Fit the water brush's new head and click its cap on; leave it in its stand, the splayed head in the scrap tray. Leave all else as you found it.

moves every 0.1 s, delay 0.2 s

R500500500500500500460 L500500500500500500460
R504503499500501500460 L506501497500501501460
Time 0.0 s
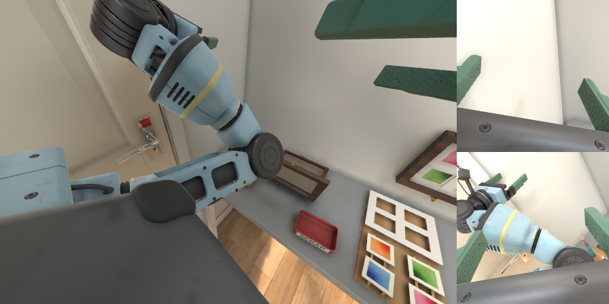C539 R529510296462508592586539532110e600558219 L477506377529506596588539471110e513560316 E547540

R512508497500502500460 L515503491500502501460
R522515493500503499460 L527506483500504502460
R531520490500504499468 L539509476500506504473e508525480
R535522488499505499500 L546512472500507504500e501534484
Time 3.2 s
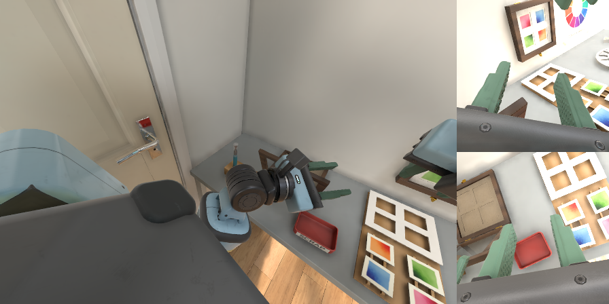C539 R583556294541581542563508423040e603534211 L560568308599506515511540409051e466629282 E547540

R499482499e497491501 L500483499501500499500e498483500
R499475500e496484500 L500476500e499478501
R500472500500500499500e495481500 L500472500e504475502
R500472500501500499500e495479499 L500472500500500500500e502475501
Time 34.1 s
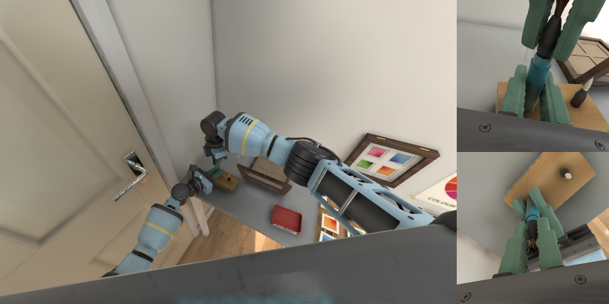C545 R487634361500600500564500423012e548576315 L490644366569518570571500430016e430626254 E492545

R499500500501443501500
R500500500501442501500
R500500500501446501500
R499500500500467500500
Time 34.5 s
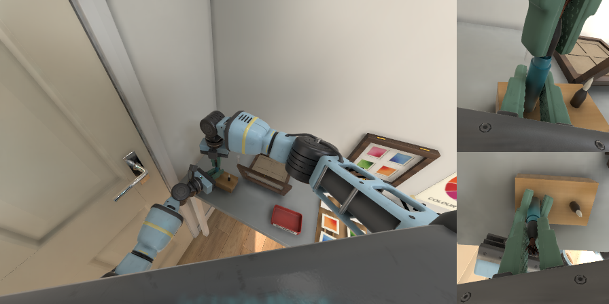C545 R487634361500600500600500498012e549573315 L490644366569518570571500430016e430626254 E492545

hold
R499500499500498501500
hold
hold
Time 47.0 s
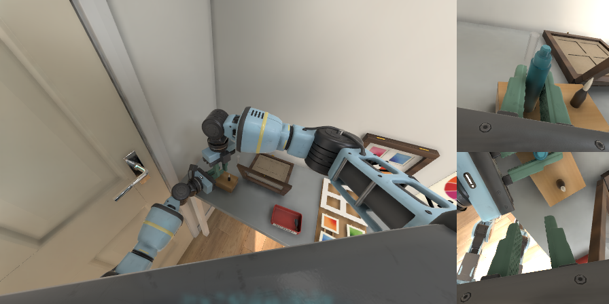C545 R495627349506600492574501567027e559569317 L490645366569518570571500430016e430626254 E492545

R511507510
R505503504501499500500
hold
R501500500
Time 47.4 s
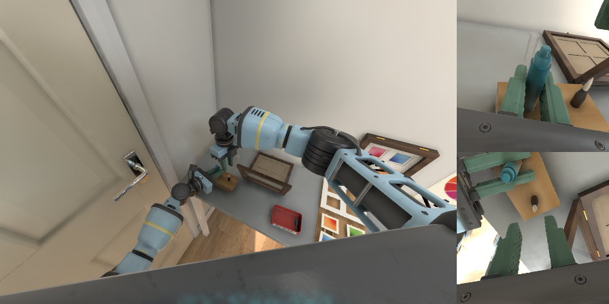C545 R499630355508599491569501572027e559569317 L490645366569518570571500430016e430626254 E492545

R501501500
R501508500
R501517499
R501524499500500499500
R502528499500500499497
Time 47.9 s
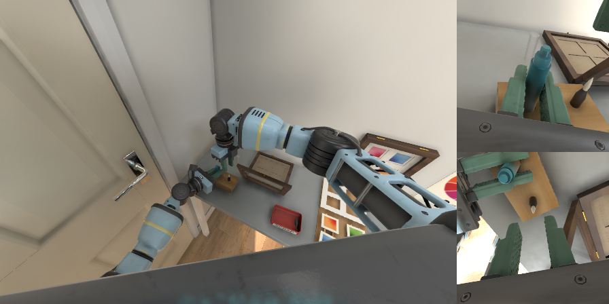C545 R500633355508599492569500572027e559571317 L490645366569518570571500430016e430626254 E492545

R502527499
R501523499
R501518499
R501516499
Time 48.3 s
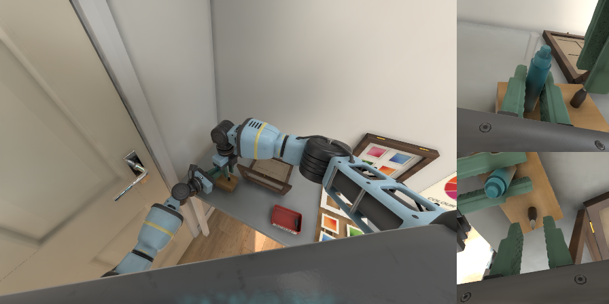C545 R501644354509599492569500572024e557577315 L490645366569518570571500430016e430626254 E492545

R501513499
R500511499
R500506500
hold
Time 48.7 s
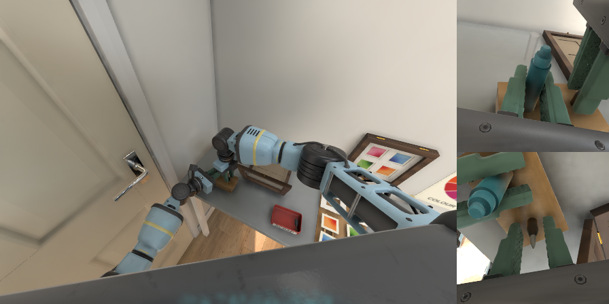C545 R501651354509599492569500572024e556580314 L490645366569518570571500430016e430626254 E492545

hold
R500500500500500500484
hold
hold
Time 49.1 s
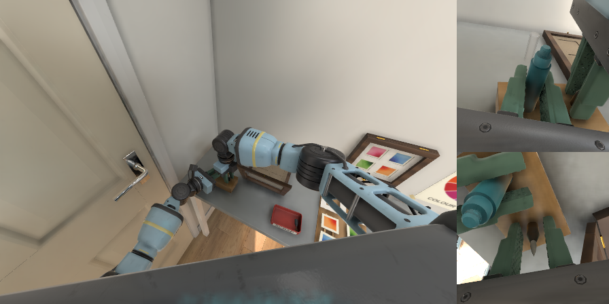C545 R501652354509599492569500572018e556580314 L490645366569518570571500430016e430626254 E492545

hold
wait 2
R500492500e502493503
R499483500
R499473501
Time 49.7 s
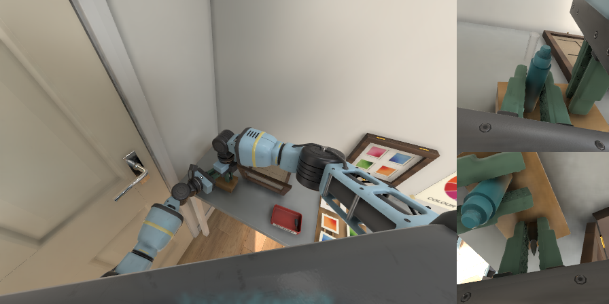C545 R501651354509599492569500572012e557579314 L490644366569518570571500430016e430626254 E492545

R497466501499500500500
R494462503499501500500
R490465505500504500500
R481478510500510500500
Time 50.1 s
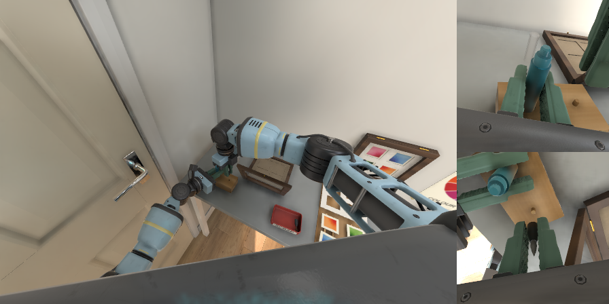C545 R499637355509599491570500572012e558572316 L490644366569518570571500430016e430626254 E492545

R473492515499515500500
R474502513500515500500
R481505510501511500500
R491504505
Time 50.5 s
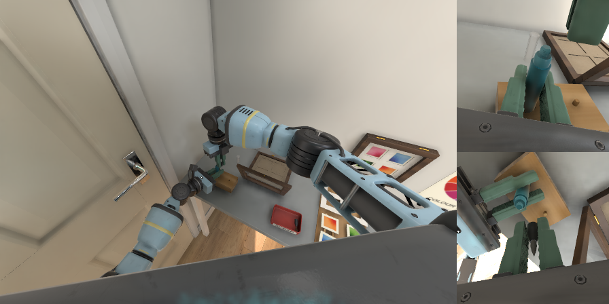C545 R490631360507599489582501558012e544569316 L490644366569518570571500430016e430626254 E492545

R497501502
hold
R500500500500500500500
hold
R500503500
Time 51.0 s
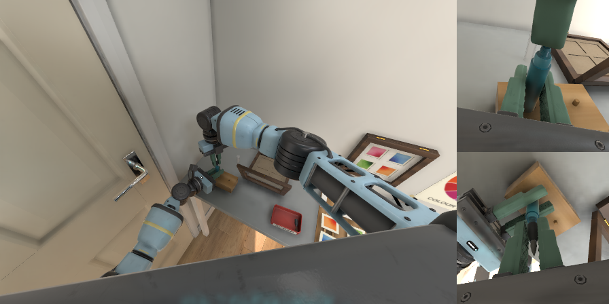C545 R487632361506599490584500554012e540568315 L490644366569518570571500430016e430626254 E492545

R500505499
R500506499500500499500
R500505500500502499500
R500503500499512500500
R500501500499524501500
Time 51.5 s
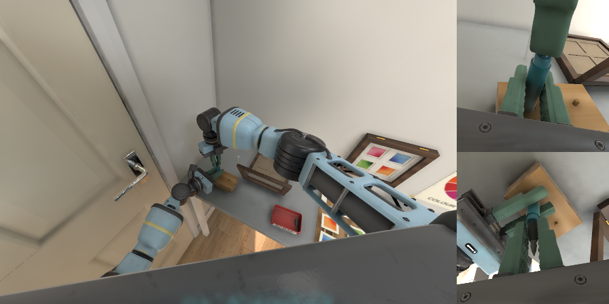C545 R487634361507599490584500554012e538569314 L490644366569518570571500430016e430626254 E492545

R500501500499537501500
R500501499499548500500e513503503
R500501499499553500500
R500501500499554500500
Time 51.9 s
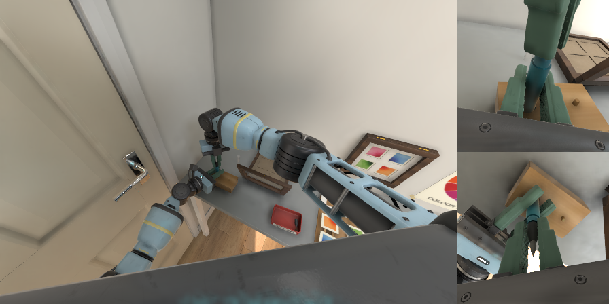C545 R487634361502599487599500513012e542571315 L490645366569518570571500430016e430626254 E492545

R500501500499553501500
R500501500500552501500e520507501 L500500500500500499500
R500500499500552500500
R500500499499552500500
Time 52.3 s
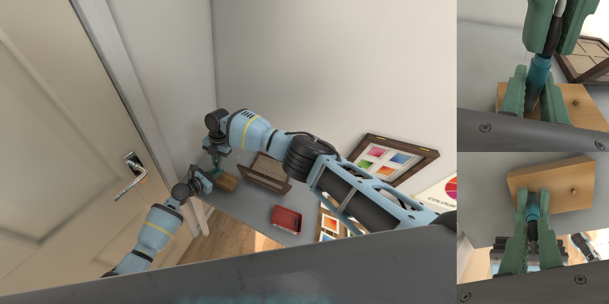C545 R487634361492599490578500437012e550574315 L490644366569518570571500430016e430626254 E492545

R500500500499552501500
R500500500499552501500e512506500
R500500500499552500500
R500500500499552500500
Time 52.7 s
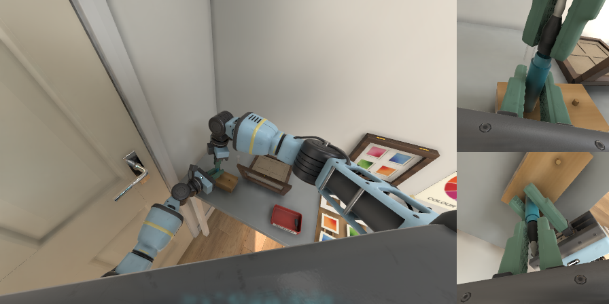C545 R487635361487599499511501401012e556577315 L490644366569518570571500430016e430626254 E492545

R500500500499552501500
R500500500498553501500
R500500499498554501500e494504498
R499500499498554501500
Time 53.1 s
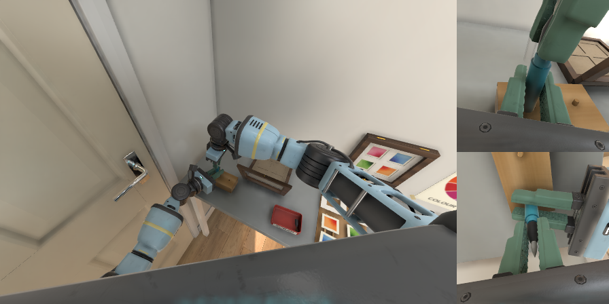C545 R487634361490599509437501422012e557580314 L490644366569518570571500430016e430626254 E492545

R499500500498554501500
R499501500499555501500
R500500500499555501500e485503497
R500500500499554501500
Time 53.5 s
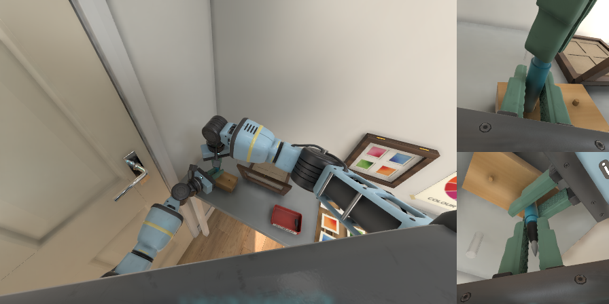C545 R487635361499599513400500493012e551582312 L490644366569518570571500430016e430626254 E492545

R500501500499554501500
R499501500499554501500
R500501500500554500500e482498497
R500501500500554500500
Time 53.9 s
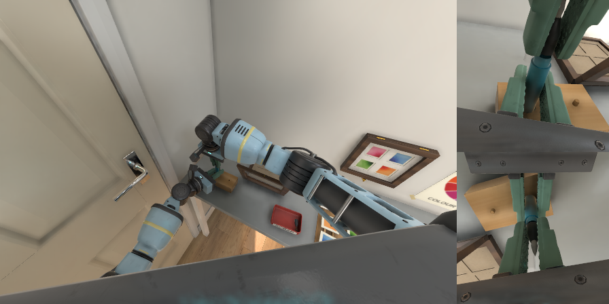C545 R487635361509599509427500569012e543583311 L490644366569518570571500430016e430626254 E492545

R500501501500554500500
R500501501499554500500
R500501500500540500500
R500501500500518500500
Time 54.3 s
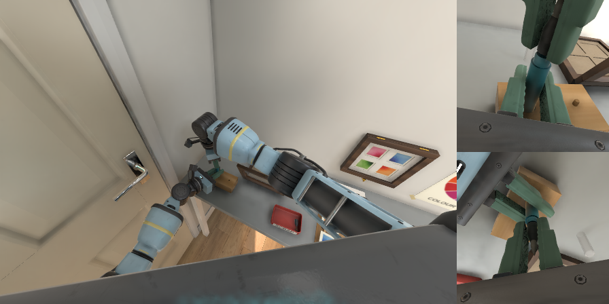C545 R487635361513599500501500600012e536581309 L490644366569518570571499430016e430626254 E492545

hold
hold
R500501500500497500510
R500501500501487500507
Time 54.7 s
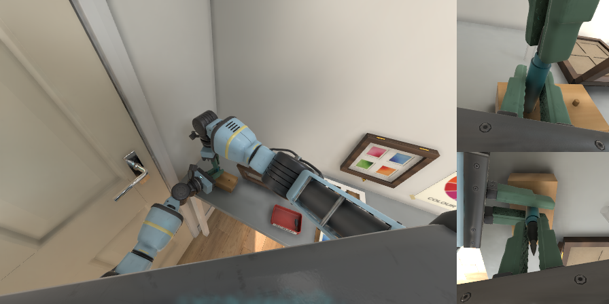C545 R487635361513599496527500596012e535581309 L490644366569518570571499430016e430626254 E492545

R500500500501475500500
R500499500500460500500e513500504
R500500500500448501500
R500500500500442501500
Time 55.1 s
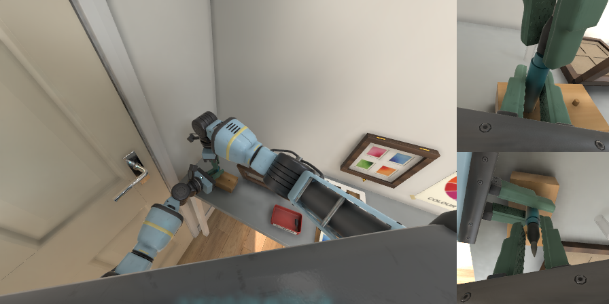C545 R487635361513599500501500600019e538582310 L490644366569518570571500430016e430626254 E492545

R500500500499442501500
R500500500498442502500
R500500500498442502500e518495505
R500500500498443501500
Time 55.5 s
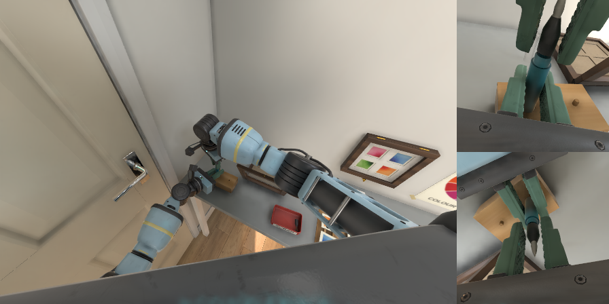C545 R487635361507599508425500566019e546583311 L490644366569518570571500430016e430626254 E492545

R500499500498444500500
R500501499497445499500
R500500500497445499500
R500500501498445499500
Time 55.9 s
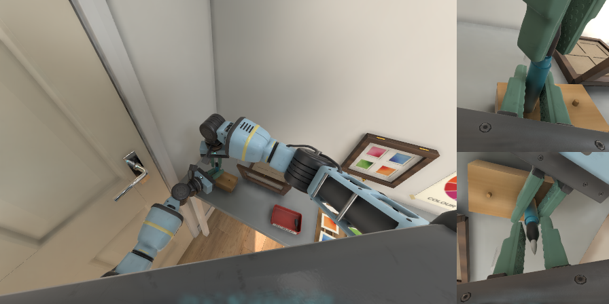C545 R487635361499600507401500485019e550581313 L490645366569518570571500430016e430626254 E492545

R500500500498444498500e497489504
R500500500499443497500
R500499500500443498500
R500500500500442498500
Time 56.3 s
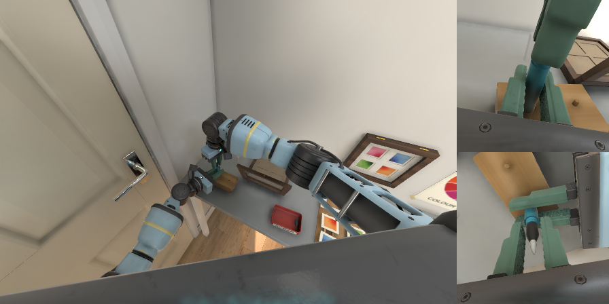C545 R487635361498600501445499417019e549576314 L490644366569518570571500430016e430626254 E492545

R500500500500442499500
R500500500500442499500
R500500500501442500500e501493502
R500500500501442500500
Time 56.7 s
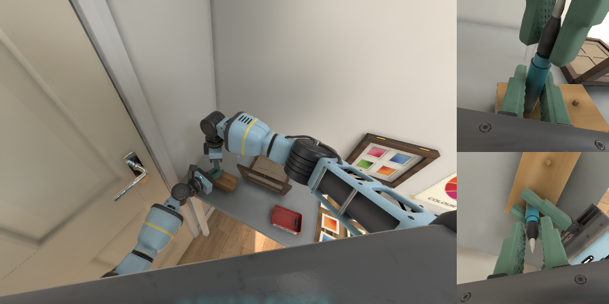C545 R487635361500600499529499404019e548574315 L490644366569518570571500430016e430626254 E492545

R500500500501442500500
R500501500501442500500
R500500500501443500490 L500500500
hold
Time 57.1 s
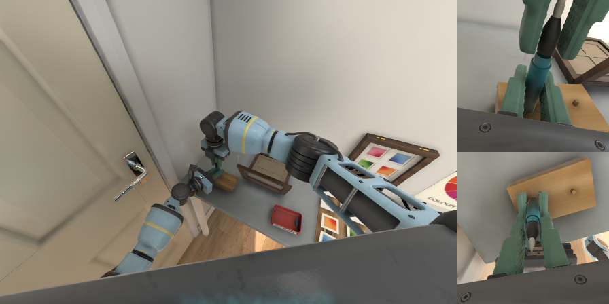C545 R487635361501600500592499461019e549572316 L490644366569518570571500430016e430626254 E492545

R500500500500503500500e500497501
R500500501499532500500e499499500
R500500501499550500500
R500500500500557500496
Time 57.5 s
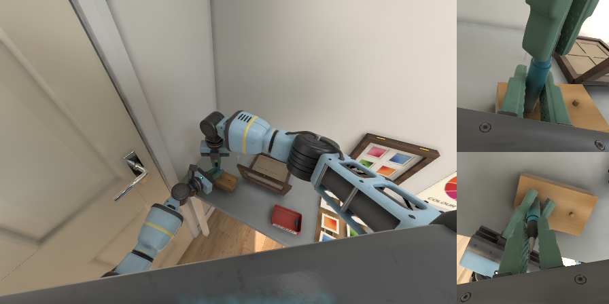C545 R487635361501600501599499486013e549572316 L490644366569518570571500430016e430626254 E492545

R500500500500558500500
R500500500499558501500e500503499
R500500500499558501500
R501500500499558500500
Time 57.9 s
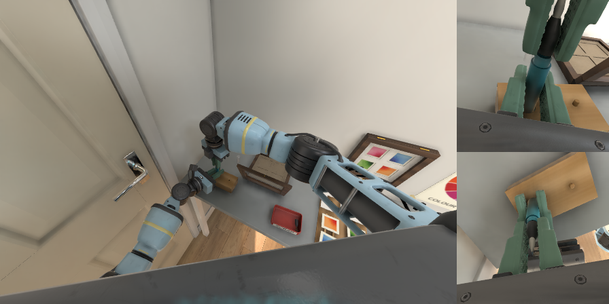C545 R487635361501600500555499416012e548574315 L490644366569518570571500430016e430626254 E492545

R500500500499558500500
R500500500499558500500
R500500499499558500500e500503499
R501500499499558500500
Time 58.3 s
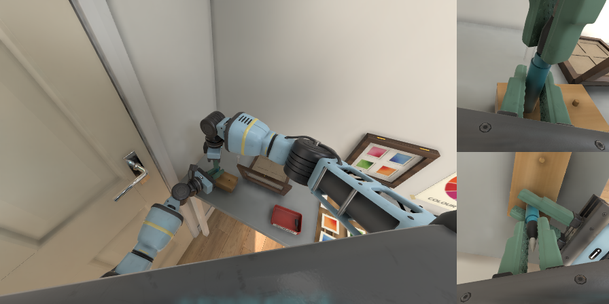C545 R487635361500600500471500404012e548576314 L490644366569518570571500430016e430626254 E492545

R501500499499558500500
R500500499499558501500
R500500499499558501500
R500500499498558501500e499505498
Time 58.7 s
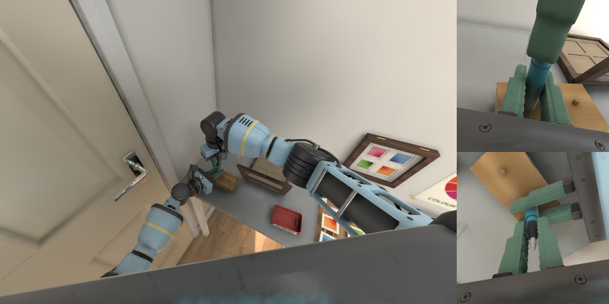C545 R487635361500600500408500461012e548579313 L490644366569518570571500430016e430626254 E492545

R499500499498558501500
R499500500499559501500
R499500500500558501500
R500500500500558501500e499506497
